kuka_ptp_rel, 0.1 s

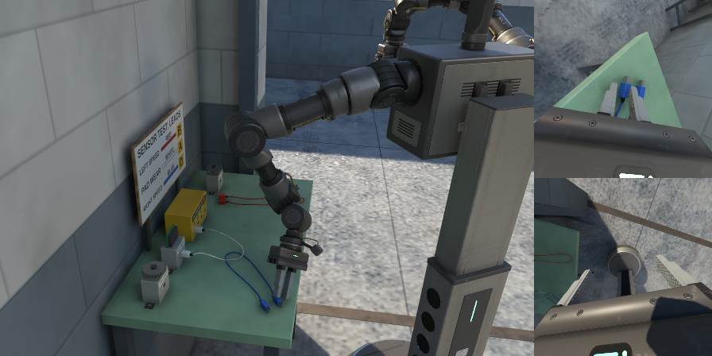R joints 121 11 -110 88 -78 31 164, 549 -111 436, 0 0 -100, 0 -100 0, 110. L joints 35 73 -123 113 -56 -44 151, -34 564 25, -49 39 -78, -12 86 50, 21. Torso joints 917. Camera -951 980 869, 83 -33 -44, -36 -93 3

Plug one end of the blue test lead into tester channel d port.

R: PTP_REL {A1 0.04, A2 -0.10, A3 0.05, A4 0.01, A5 -0.03, A6 0.02, A7 0.10}
L: PTP_REL {A1 -0.11, A2 0.39, A3 0.01, A4 -0.53, A5 0.85, A6 0.33, A7 -1.20}
L: GRIP(20.7)
